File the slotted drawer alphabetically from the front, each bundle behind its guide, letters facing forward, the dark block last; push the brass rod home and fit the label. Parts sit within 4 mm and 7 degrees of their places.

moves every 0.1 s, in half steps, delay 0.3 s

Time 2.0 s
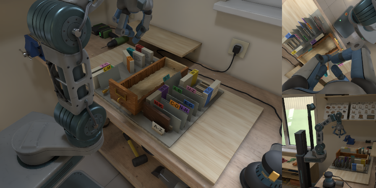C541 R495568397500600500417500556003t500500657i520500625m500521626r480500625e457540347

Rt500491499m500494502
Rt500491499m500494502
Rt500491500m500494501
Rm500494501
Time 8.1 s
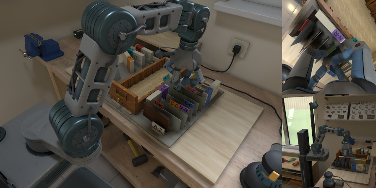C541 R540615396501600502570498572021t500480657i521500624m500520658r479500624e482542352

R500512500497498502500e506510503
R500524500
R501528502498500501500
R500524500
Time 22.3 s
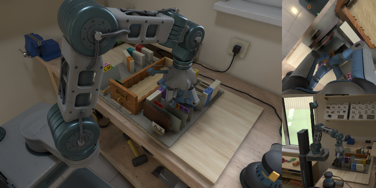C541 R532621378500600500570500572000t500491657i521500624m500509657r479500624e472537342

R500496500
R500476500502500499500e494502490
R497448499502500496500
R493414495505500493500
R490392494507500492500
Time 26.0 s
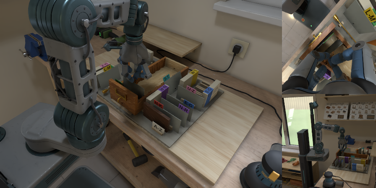C541 R492617407499600501569500572000t500491657i521500624m500507656r479500624e461534344

hold
hold
Rt500491499m500507500
hold
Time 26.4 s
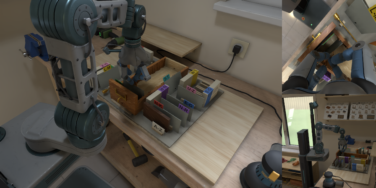C541 R492619408500600500569500572000t500491657i521500624m500507656r479500624e461534345

Rt500491499
Rt500491500m500506500
Rt500496501m500507501
Rt500499501
Rt500501501
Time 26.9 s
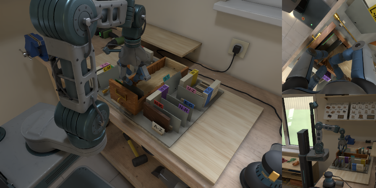C541 R492618408500600500569500572014t500481656i521500624m500514656r479500624e461534345

hold
hold
R500488500
R500476500
R497470499
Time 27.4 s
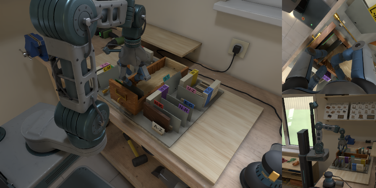C541 R492618408500600500569500572021t500480657i521500624m500520657r479500624e461534345

R498472501
R500484500
hold
hold
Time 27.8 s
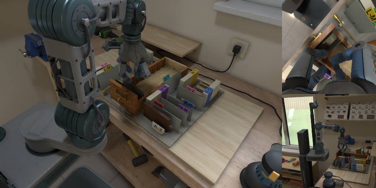C541 R492614408500600501569499572021t500480657i521500624m500520657r479500624e461534344

Rt500488500m500507499
Rm500506499
Rt500487500m500506499
Rt500488500m500508500
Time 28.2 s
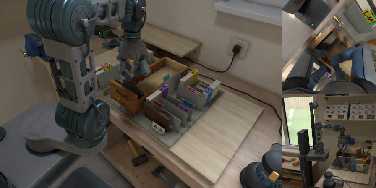C541 R492612408500600500569500572024t500477657i521500624m500521657r479500624e461534344

Rm500509501
Rm500510501
Rm500510501
Rm500508500
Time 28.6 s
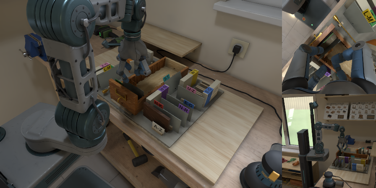C541 R492612408500600500569500572050t500461657i521500624m500530657r479500624e461534344

hold
Rm500503500
hold
hold
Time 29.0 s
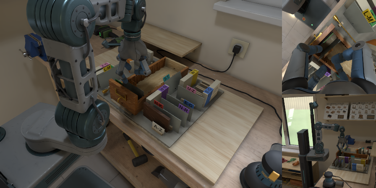C541 R492612408500600500569500572061t500459657i521500624m500540657r479500624e461534344

R512498493498490501500
R530498485498474501500
R555500470501456502500
R571502459500440500500
R581502453502430499500e519506493
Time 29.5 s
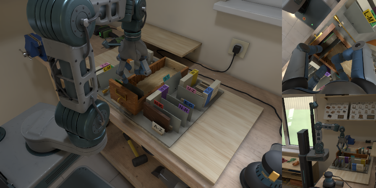C541 R495612406500600500563500578063t500459657i521500624m500541657r479500624e461534344

R586504452500426500500
R586504450500424500500
R587504451501424497500
R587502451501426497500
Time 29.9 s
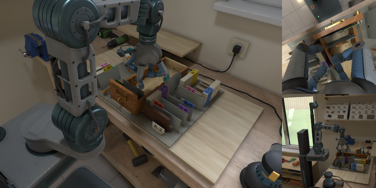C541 R509613398499600500525500597063t500459657i521500624m500541657r479500624e465535344

R585502451501426497500
R584504453499428498500
R579504456499432498500
R561506466499446498500
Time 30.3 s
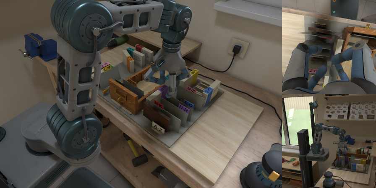C541 R528613387499600500470499595063t500459657i521500624m500541657r479500624e473537344

R542510478501464497500
R522508490501482497500
hold
hold
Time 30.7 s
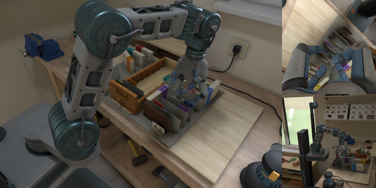C541 R543614379499600500432499573063t500459657i521500624m500541657r479500624e481541345

R498498501500500500500
hold
hold
R501512502
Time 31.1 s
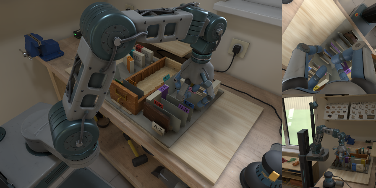C541 R545615378500600500428500570063t500459657i521500624m500541657r479500624e481541345

R501526502
R500530500
R499524498
R497514499e502506496
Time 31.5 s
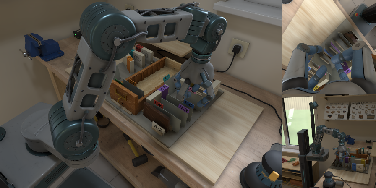C541 R545617378500600500428500570063t500459657i521500624m500541657r479500624e482541345

Re502506496
R500500500
hold
Rt500510500m500492501
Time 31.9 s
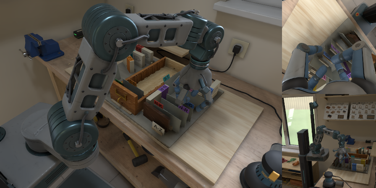C541 R545621378500600500428500570063t500459657i521500624m500541657r479500624e482542345

hold
Rm500492500
Rm500492499
hold
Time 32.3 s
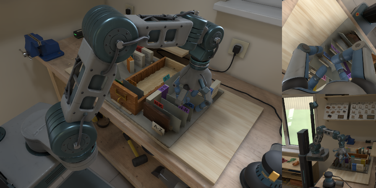C541 R545621378500600500428500570051t500466657i521500624m500536658r479500624e482542344

hold
Rt500501500m500497500
Rm500496500
Rt500502500m500495500
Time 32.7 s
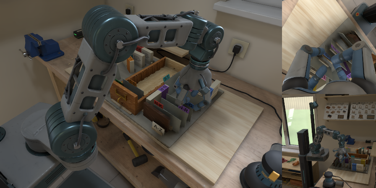C541 R545621378500600500428500570041t500469658i521500624m500529658r479500624e482542344

Rt500503500m500494499
Rt500504500m500494498
Rm500494497
hold
R500496500
R500476500
R498452501
R492424502501500495500
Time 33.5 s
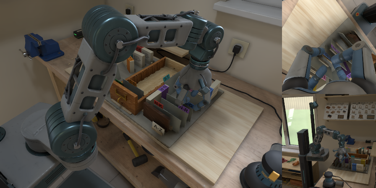C541 R545621378500600500428500570040t500469659i521500624m500528658r479500624e482542344

R481406504504500491500
R466418513505500493500
R454446524506500494500
R442476543504500500500
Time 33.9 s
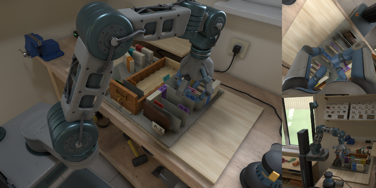C541 R543606378504600502428501570040t500469659i521500624m500528658r479500624e477539343

R428492558503500505500
R418500569501500509500
R412500572502498511500
R418500566502498508500
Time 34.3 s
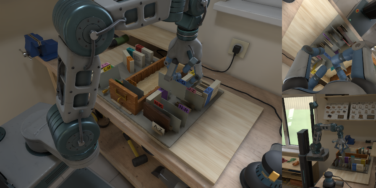C541 R531599387505600505428500570040t500469659i521500624m500528658r479500624e469536341

R429502557502500508500
R449510544501500509500
R467516531500500507500
R475526524499500505500
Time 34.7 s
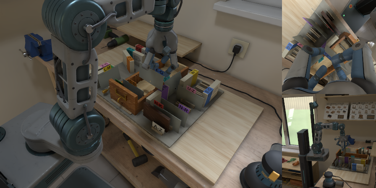C541 R513598401500600506428496569040t500469659i521500624m500528658r479500624e466535344

R476530523499500505500
R486522515
R496508505
hold
